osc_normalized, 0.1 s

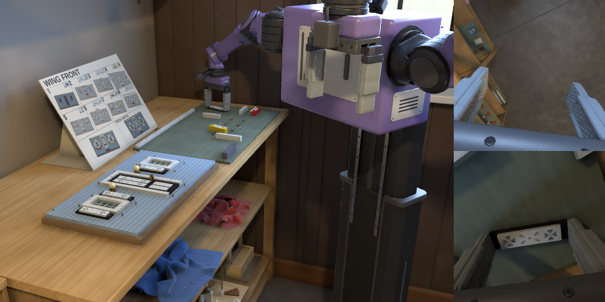R -87 -816 27, 1 0 -100, 27 -96 0, 88. L 401 300 395, 0 0 -100, 0 100 0, 94. Base. Camera 947 816 600, -51 -77 -37, -83 55 -1

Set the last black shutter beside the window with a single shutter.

[0.001, 0.000, 0.004, 0.000, 0.000, 0.000, -0.02, 0.000, 0.000, 0.000, 0.000, 0.000, 0.000, -1.00, 0.000, 0.000, 0.000]
